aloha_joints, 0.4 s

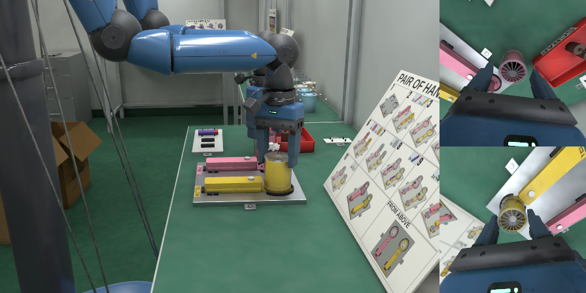R joints -11 16 73 0 -89 -49, 521 -131 886, 0 0 -100, -86 51 0, 60. L joints -15 13 75 0 -89 -35, 501 102 880, 0 0 -100, 77 64 0, 78. Torso joints 828. Base. Camera 461 -999 1201, -7 95 -31, 100 7 -2
[-0.262, 0.233, 1.312, 0.002, -1.547, -0.620, 0.83, -0.188, 0.271, 1.279, 0.002, -1.551, -0.849, 0.64, 0.828, 0.000, 0.000, 0.000]

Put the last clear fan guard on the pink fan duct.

[-0.265, 0.239, 1.276, -0.003, -1.514, -0.622, 0.83, -0.189, 0.279, 1.253, 0.001, -1.536, -0.848, 0.53, 0.828, 0.000, 0.000, -0.001]
